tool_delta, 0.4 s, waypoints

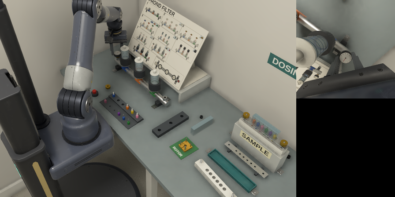R -167 1003 1357, 0 100 0, -100 0 -5, 38. Base. Camera 1892, 0 70 71, 100 1 0

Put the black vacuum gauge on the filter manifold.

R500500500500500495515 B500500500
